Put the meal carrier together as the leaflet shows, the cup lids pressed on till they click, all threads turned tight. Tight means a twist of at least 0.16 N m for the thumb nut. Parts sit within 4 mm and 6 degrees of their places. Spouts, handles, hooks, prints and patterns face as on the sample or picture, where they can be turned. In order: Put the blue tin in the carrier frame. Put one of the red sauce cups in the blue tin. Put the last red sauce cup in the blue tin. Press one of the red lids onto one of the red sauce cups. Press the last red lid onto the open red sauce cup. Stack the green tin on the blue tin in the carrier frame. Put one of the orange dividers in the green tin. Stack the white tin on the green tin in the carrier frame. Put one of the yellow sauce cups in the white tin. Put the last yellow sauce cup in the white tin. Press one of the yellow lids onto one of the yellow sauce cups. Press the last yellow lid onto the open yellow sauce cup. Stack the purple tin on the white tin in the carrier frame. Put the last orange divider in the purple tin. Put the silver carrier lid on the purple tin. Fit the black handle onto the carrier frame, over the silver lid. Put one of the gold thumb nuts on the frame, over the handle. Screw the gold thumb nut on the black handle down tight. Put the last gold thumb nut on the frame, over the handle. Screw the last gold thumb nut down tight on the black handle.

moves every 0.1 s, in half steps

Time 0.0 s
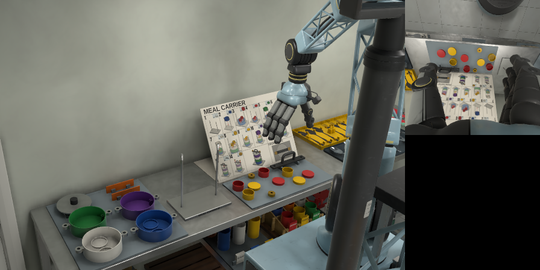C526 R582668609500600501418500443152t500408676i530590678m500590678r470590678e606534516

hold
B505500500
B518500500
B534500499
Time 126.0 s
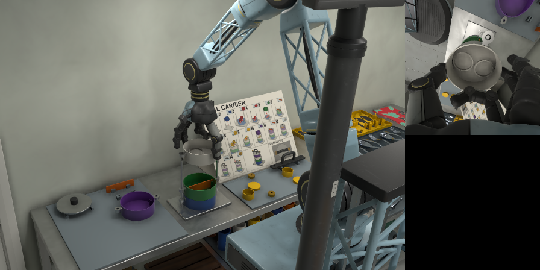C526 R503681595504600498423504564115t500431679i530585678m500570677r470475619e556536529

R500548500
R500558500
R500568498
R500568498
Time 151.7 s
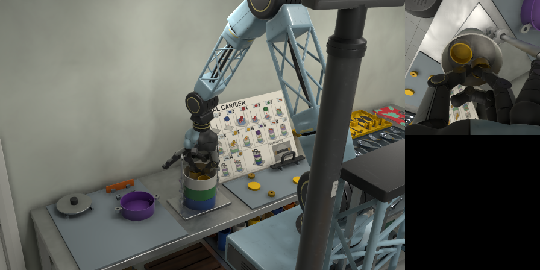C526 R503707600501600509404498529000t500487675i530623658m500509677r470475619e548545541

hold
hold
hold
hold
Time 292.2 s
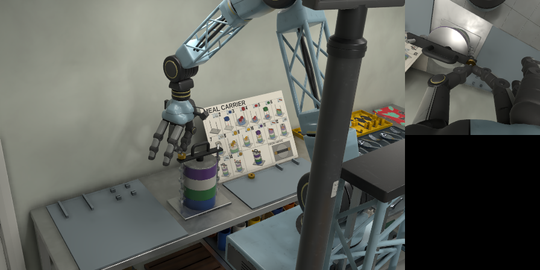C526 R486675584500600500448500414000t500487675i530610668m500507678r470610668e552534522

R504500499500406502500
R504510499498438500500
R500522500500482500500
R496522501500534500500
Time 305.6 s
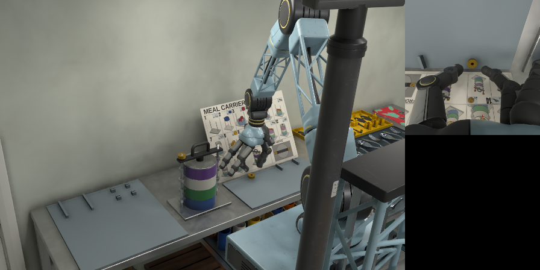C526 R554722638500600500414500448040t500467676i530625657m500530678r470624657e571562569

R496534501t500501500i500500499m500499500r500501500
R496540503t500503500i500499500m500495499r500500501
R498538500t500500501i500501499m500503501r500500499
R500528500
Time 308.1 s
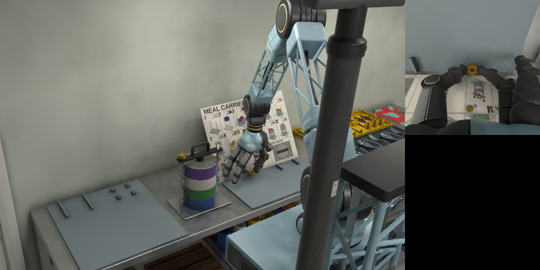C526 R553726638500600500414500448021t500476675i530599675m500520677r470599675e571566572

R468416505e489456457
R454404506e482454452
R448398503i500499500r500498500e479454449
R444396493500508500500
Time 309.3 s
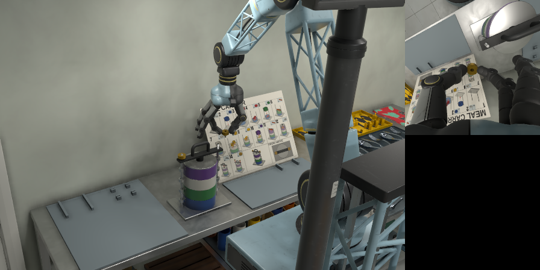C526 R523672617500600501401500490021t500476675i530595676m500520677r470595676e561537532

R460470444498516500500
R468492453
R474500464
R486502478
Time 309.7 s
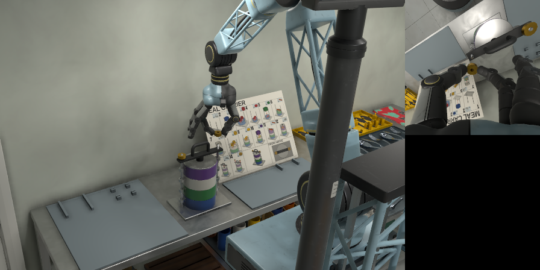C526 R517671608500600501400500495021t500476675i530595676m500520677r470595676e560534525

hold
R500500500
hold
hold
hold
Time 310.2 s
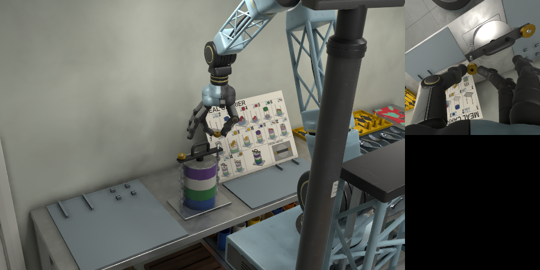C526 R517671608500600500400500494021t500476675i530595676m500520677r470595676e559534525

hold
R503508491500500498500
R504516485499500496500
R503522483499500496500
R502522489
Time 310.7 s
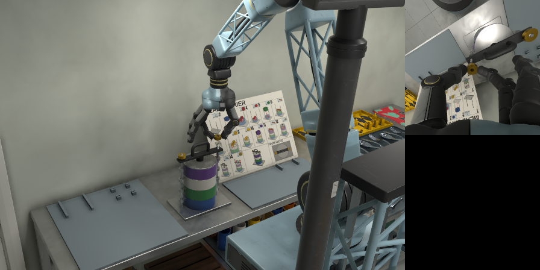C526 R517673606502600500400502494021t500476675i530595676m500520677r470595676e559534525

R503518495500500498500
R502510500
R500506500
R500506500
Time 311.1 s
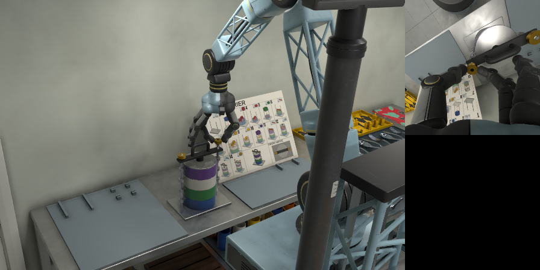C526 R517676605503600500400503494021t500476675i530595676m500520677r470595676e558535526

R500508500
R500506500
R500504500
hold
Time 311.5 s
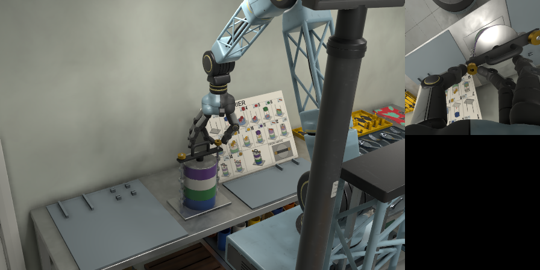C526 R517677605503600500400503494021t500476675i530595676m500520677r470595676e557535527

hold
hold
R502502500501500504500
R502506500501502506500
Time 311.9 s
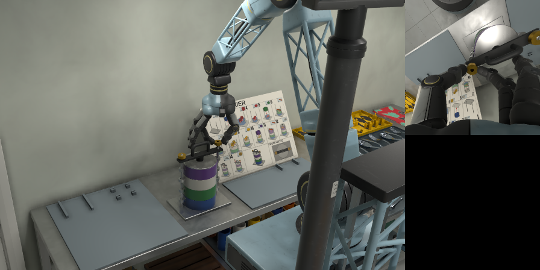C526 R517678605501600500400501494021t500476675i530595676m500520677r470595676e558535527

R502508500
R500508500500500502500
R498506498
R500504500
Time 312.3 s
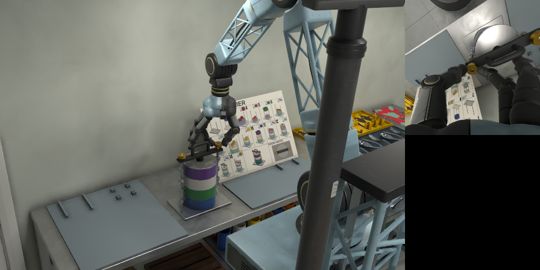C526 R518679605500600500400500495021t500476675i530595676m500520677r470595676e558535527

hold
hold
R500502500500504500500
R498502500500514500500
R498502500500544500500
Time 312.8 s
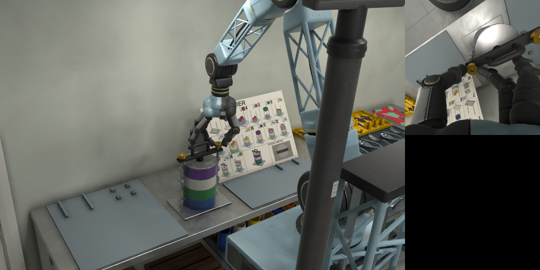C526 R518679605500600500400500498021t500476675i530595676m500520677r470595676e558535527

R500500500500576500500
R500502498500594500500
R500502498500598500500
R500502498500598498500
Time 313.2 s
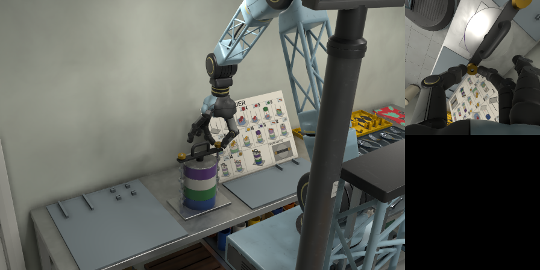C526 R518679605500600500416500554021t500476675i530595676m500520677r470595676e554535525

R498502498500600498500
R498502498500600498500
R500502498500598500500e467504483
R500502498500598500500
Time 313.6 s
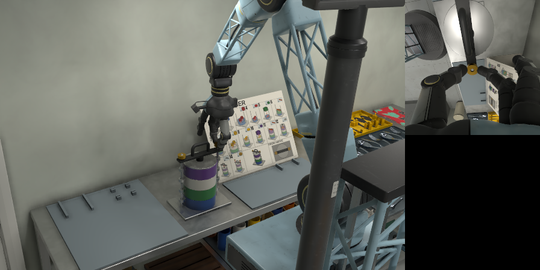C526 R518680606500600500469500595021t500476675i530595676m500521677r470595676e548536523

R498500498500598500500
R498502498500598498500
R498502498500592498500
R498502498500560498500
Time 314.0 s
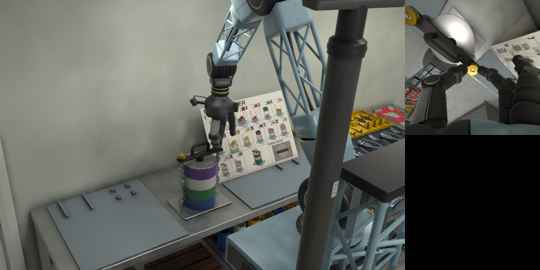C526 R517680605500600500535500594021t500477675i530595676m500521677r470595676e542537520

R498500498500526500500
hold
hold
R500500500500500500500
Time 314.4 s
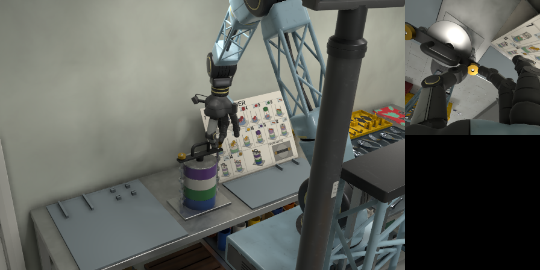C526 R517679605500600500546500589021t500477675i530595676m500522677r470595676e541537520

hold
hold
hold
R500500500500500500500
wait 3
Rt500507498m500487496
R498500500500496500500t500503499m500494498
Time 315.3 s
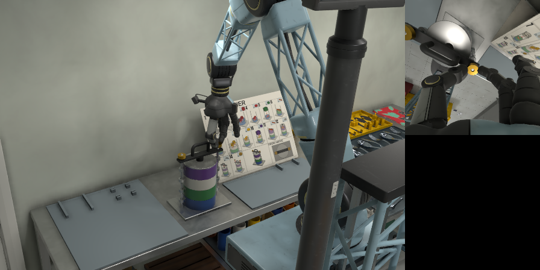C526 R517679605500600500547500588021t500477675i530595676m500521677r470595676e541537520

R498502498500492500500t500500499m500500501
R498500498500490500500t500499500m500501500
R500496500500488500500
R500486500500478500500t500499500m500500499
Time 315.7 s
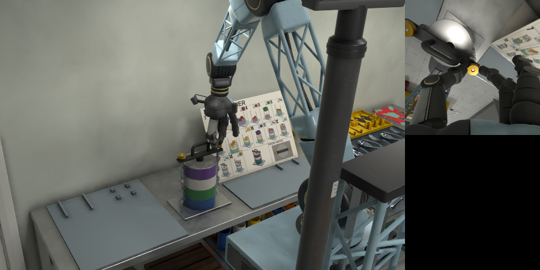C526 R517679605500600500541500591024t500476675i530595676m500524678r470595676e542537520

R500476500500464500500t500498500m500501499
R500472500500450500500t500497500m500503500
R500474500500446500500t500496500i500512494r500512494
R500486500498464500500t500496501i500517491r500517491
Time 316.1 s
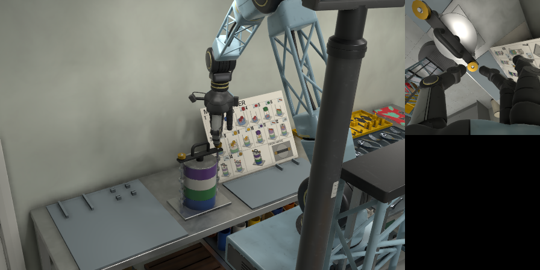C526 R517674605500600500511500599029t500474675i530597675m500525677r470597675e546535518

Ri500517490m500502501r500517490
R500500500500498500500i500516489r500516489
Ri500513490r500514490
Rt500499500i500510492r500510492
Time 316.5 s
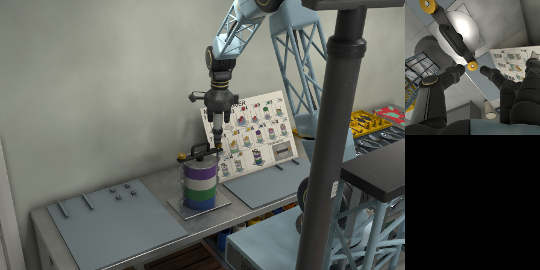C526 R517674605500600500505500600033t500471676i530619662m500527678r470620661e547535518

R500502502500482500500t500503500i500506495m500496500r500505495
R499506506500450500500t500505500m500495500
R499506508500424500500m500495500r500503497
R499502504498414500500t500505500m500495500
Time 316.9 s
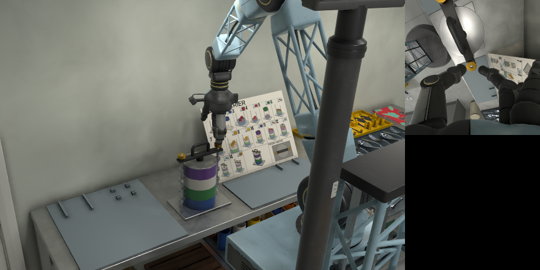C526 R517675606500600500476500597025t500475676i530625657m500523678r470620661e549535520

R498500500498412502500t500505500m500495500
R498500498500412502500t500505500m500495500
R500500498500412502500t500505500m500494500
R500500498500412500500t500505500m500494500
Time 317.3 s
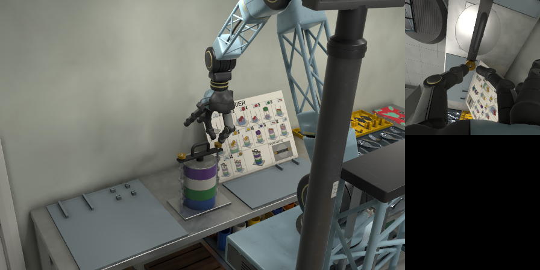C526 R517675606500600500424500565014t500480676i530625657m500517678r470621661e553534523

R500500498500412500500t500505500m500494500
R500500498500412500500t500505500m500494500
R500500498498432500500t500505500m500494500
R500500498498464500500t500505500m500495499
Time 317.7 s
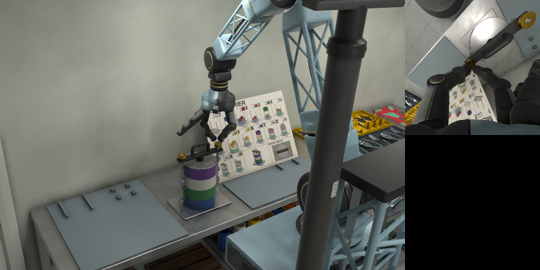C526 R517675606500600500401500513001t500486676i530625657m500510679r470621661e557534524

R500500500500490500500t500505500
Rt500501500
Rt500502499i500498502m500494498r500502498
R500502500t500502499i500495504r500499500
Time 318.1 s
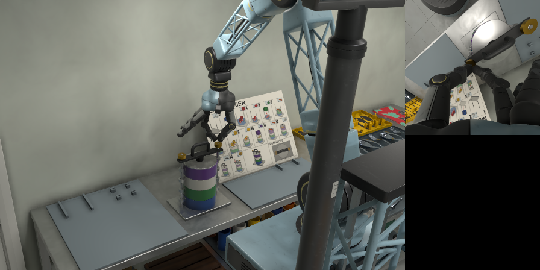C526 R517675606500600500400500509000t500488676i530625657m500508678r470620661e557534524

R500512498500506500500i500494505m500494498r500499501
R500520498500518500500i500495504r500499500
R500518500500548500500t500503499i500493505r500501499
R500512502500576500500t500504499m500492497
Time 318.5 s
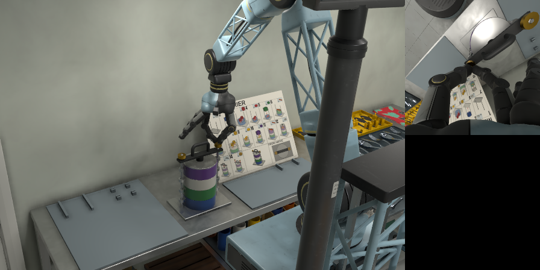C526 R517676606500600500403500523000t500488676i530617663m500507678r470617664e556535525

R500512502500594500500t500507497i500493505m500487494r500494504
R500512502500598500500t500509496i500492505m500484493r500492506e468506491
R500510502500600500500i500492505r500492505
R500510502500600500500i500492505r500492505
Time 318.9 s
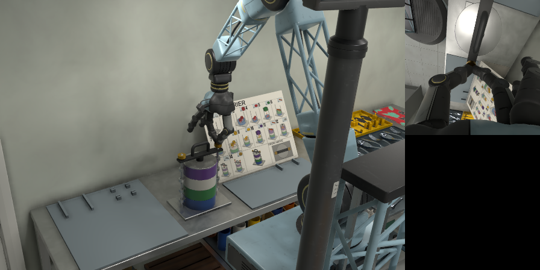C526 R517676606500600500437500578000t500489675i530608669m500507678r470610668e551535523

R500510502500600500500i500492505r500492505
R500510502502600500500i500492504r500492505
R500510500502600500500i500493503r500493504
R500510500502598500500i500495502
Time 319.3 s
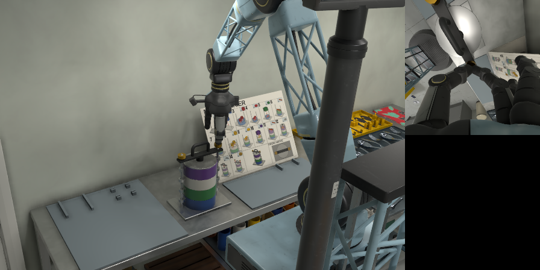C526 R518676607500600500501500600000t500489675i530598675m500506678r470601674e546536521

R500510500500598500500i500497502r500497501
R500510500500600500500i500498501r500498501
R500510500500602498500r500497501
R500510498502602498500r500497501
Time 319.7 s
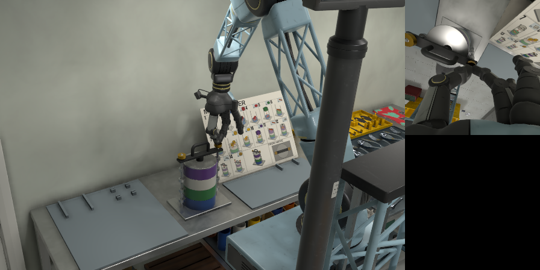C526 R518676606500600500564501577000t500489675i530595676m500506678r470597675e541537518

R500510498502604498500
R500510498502604500500e457512483
R500510498500604500500
R500510498500604498500
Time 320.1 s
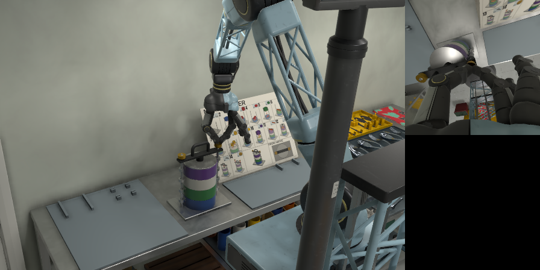C526 R519676606499600500599501517000t500489675i530595676m500506678r470595676e534538515

R500506498500596498500
R498496498500566498500
R498486500500526500500
R500486502500470500500
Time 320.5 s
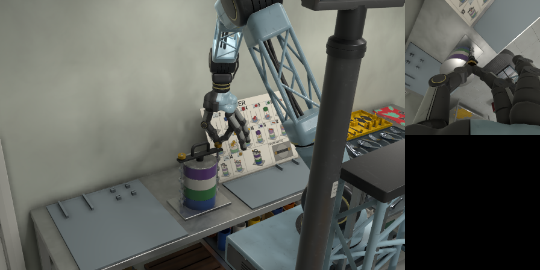C526 R518675606500600500596500471000t500488675i530595676m500506678r470595676e529540512

R500492502500426500500
R501500504500402500500
R499500504500398500500
R498500502500398500500
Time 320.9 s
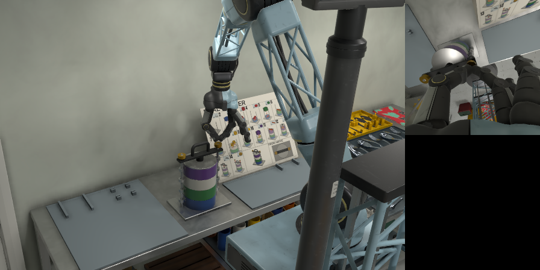C526 R518675606500600500596500529000t500488675i530595676m500506678r470595676e535538514

R498498502500398502500
R498500502498398502500t500507497i500497501m500488494r500497501
R498500500498400500500t500501499m500497498
R496500501500400500500i500505498r500505498
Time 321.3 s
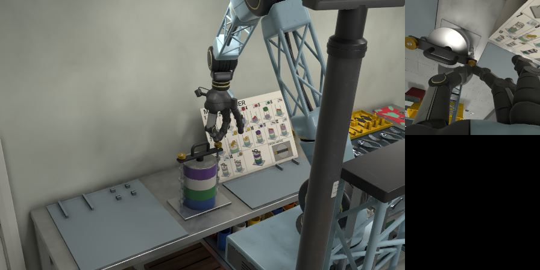C526 R518675607500600500554500584000t500488675i530593677m500507678r470593677e542536518

R496500501500400502500t500501499i500511495r500511495
R498500500500402502500i500513494r500513494
R498500500498404500500i500510495m500497499r500510495
R496500499500402500500i500506496r500506496e517498507
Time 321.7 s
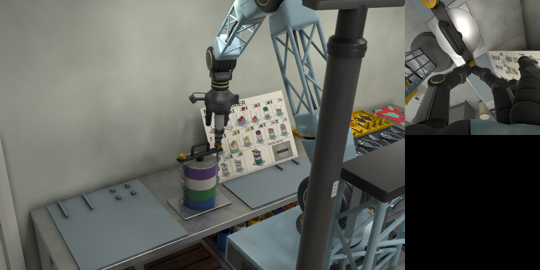C526 R517675607500600500488500599000t500487675i530606671m500507678r470606671e547535520

R498500498500402500500i500504497r500503497
R497500496500404502500r500502498
R500498498498404500500r500502499
R500500498498404500500
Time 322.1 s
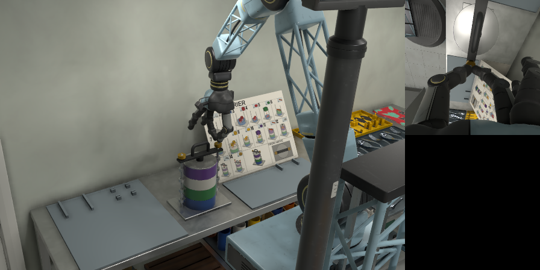C526 R517674606500600500429500570000t500487675i530610668m500507678r470610668e552535522

R499500496498402500500
R499500496500404502500
R500506498500426502500
R500518500500468500500
